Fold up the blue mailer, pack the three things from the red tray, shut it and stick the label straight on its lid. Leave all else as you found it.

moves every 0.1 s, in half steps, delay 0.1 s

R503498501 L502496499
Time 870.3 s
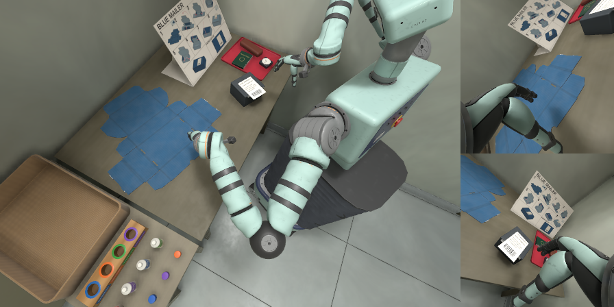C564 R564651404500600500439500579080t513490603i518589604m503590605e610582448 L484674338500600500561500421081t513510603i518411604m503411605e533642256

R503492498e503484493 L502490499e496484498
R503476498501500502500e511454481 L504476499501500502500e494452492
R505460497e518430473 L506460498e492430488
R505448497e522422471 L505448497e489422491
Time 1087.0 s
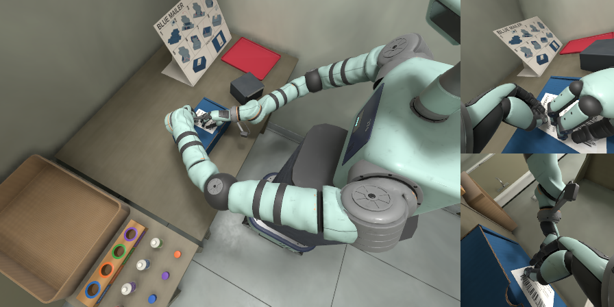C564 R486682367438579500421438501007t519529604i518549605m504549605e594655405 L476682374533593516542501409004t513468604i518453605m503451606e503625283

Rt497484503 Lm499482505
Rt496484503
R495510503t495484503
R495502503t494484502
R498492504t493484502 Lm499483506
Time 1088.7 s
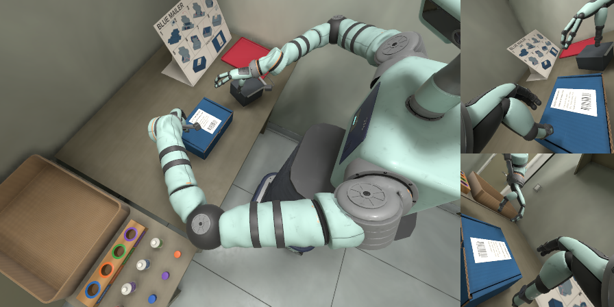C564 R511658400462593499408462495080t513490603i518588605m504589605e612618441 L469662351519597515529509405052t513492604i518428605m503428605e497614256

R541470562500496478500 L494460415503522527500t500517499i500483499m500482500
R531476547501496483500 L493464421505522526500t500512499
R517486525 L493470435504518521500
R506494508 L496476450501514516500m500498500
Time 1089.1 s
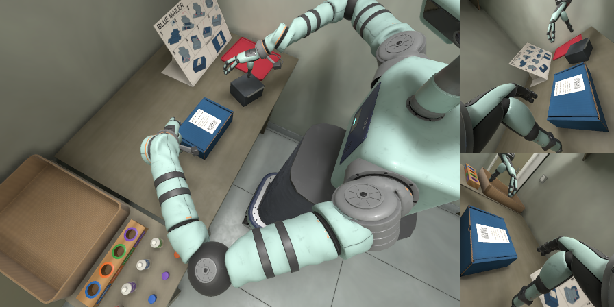C564 R518653410474596498404474492080t513490603i518588605m504589605e618603445 L467654334502599517512517402081t513510603i518411604m503411605e500611239

L498488472
L500496493501502502500
hold
hold
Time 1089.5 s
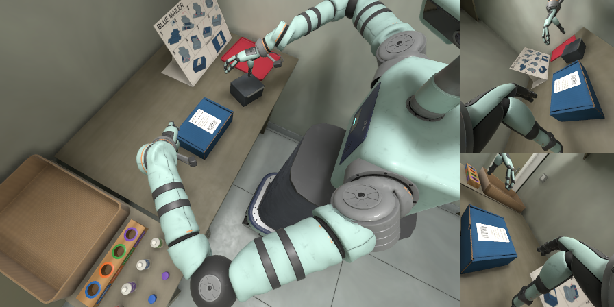C564 R518653410474597498404474492080t513490603i518588605m504589605e618603445 L466653331499598518508518402081t513510603i518411604m503410605e501610236

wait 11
R503496498 L501498497
R505496497
hold
hold
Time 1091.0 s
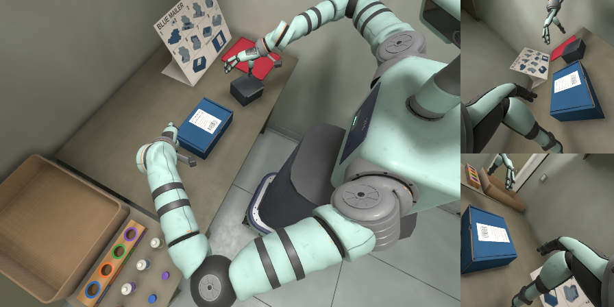C564 R519653410474597498404474492080t513490603i518588605m504589605e618603445 L466653331499598518508518402081t513510603i518411604m503410605e501610236

hold
hold
hold
R502498499
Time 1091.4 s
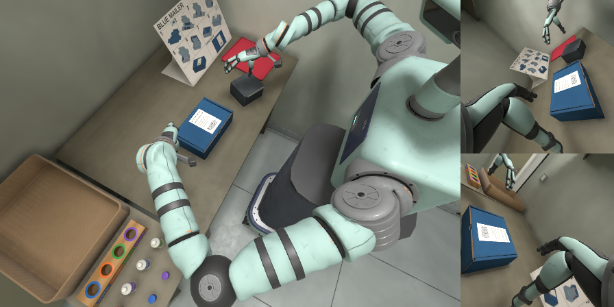C564 R519653410474597498404474492080t513490603i518588605m504589605e618603445 L466653331499598518508518402081t513510603i518411604m503410605e501610236

hold
hold
hold
hold
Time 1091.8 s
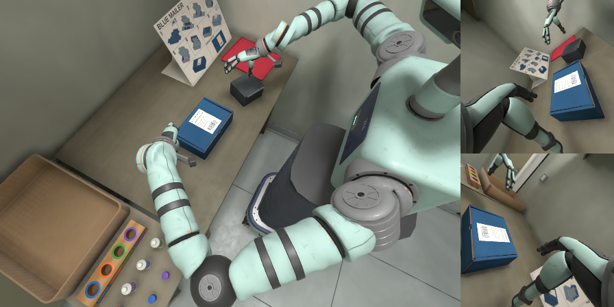C564 R519653410474597498404474492080t513490603i518588605m504589605e618603445 L466653331499598518508518402081t513510603i518411604m503410605e501610236

done
